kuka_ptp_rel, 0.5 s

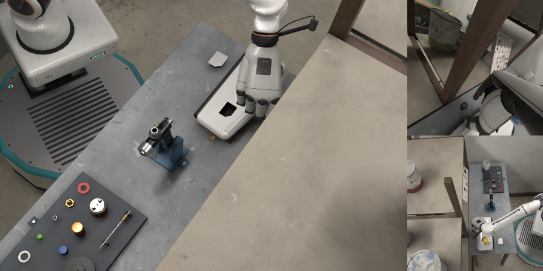R joints -45 34 77 -64 76 80, 644 395 79, 8 6 -100, 79 -61 3, 29, tips 21 31 177, 22 102 178, 9 61 105, -14 57 94, -31 56 85. Torso joints 386. Camera 1078 -128 1198, -36 27 -89, 51 86 5

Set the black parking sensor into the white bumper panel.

PTP_REL {A1 0.79, A2 3.26, A3 -1.99, A4 0.16, A5 -1.76, A6 0.96}
GRIP(23.3)
SET_thumb({thumb_x 0.0, thumb_y 2.4, thumb_z 0.4})
SET_index({index_x -0.5, index_y -2.9, index_z 0.1})
